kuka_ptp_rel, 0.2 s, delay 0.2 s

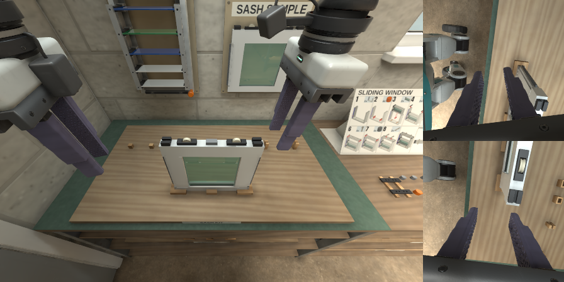R joints 124 40 -96 108 119 -95 -21, 387 -151 345, 1 2 -100, 100 -1 1, 50. L joints 135 52 -99 123 -53 98 -4, 310 200 360, 0 0 -100, 96 27 0, 32. Torso joints 358. Base. Head 0 46. Camera 151 -1 569, 70 0 -72, -1 -100 0

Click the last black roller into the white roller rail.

R: PTP_REL {A1 2.37, A2 5.78, A3 0.48, A4 2.05, A5 1.31, A6 -3.53, A7 -2.42}
L: PTP_REL {A1 0.12, A2 0.00, A3 0.08, A4 -0.24, A5 0.16, A6 0.22, A7 -0.13}
SET_torso({t1 -1.7})
